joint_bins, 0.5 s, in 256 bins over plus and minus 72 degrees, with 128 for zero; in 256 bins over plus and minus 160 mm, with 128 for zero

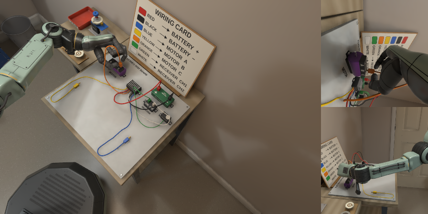R joints -11 27 58 -74 -73 26, 711 -111 77, -16 -86 -48, 95 -26 15, 9, tips 20 36 128, 24 74 131, 8 53 78, -14 51 69. Torso joints 713. Base. Camera 315 -431 717, 42 12 -90, 45 -89 9

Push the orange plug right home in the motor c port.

129 125 136 130 129 128 19 128 132 128 128 126 128 128 128 133 128 128 134 128 128 128 128
